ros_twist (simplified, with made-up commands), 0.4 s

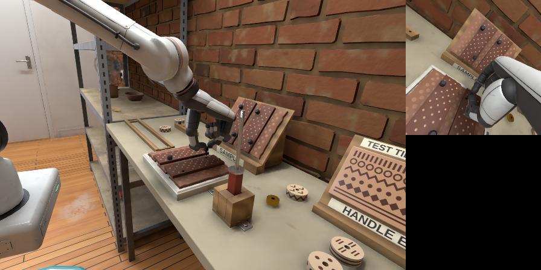R 618 -74 66, 4 1 -100, 98 18 5, 0, tips 25 52 154, 26 80 157, 9 63 91, -15 60 82, -31 59 74. Base. Camera 362 -615 324, 38 86 -34, 92 -39 5

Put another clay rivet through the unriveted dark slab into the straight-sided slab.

twist: {linear: {x: -0.002, y: -0.003, z: -0.004}, angular: {x: 0.00, y: 0.00, z: 0.00}}
gripper: {position: 0.000}
thumb: {thumb_x: 0.000, thumb_y: 0.000, thumb_z: 0.000}
index: {index_x: 0.000, index_y: 0.000, index_z: 0.000}
middle: {middle_x: 0.000, middle_y: 0.000, middle_z: 0.000}
ring: {ring_x: 0.000, ring_y: 0.000, ring_z: 0.000}
little: {little_x: 0.000, little_y: 0.000, little_z: 0.000}
cmd_vel: {linear: {x: 0.000, y: 0.000}, angular: {z: 0.000}}
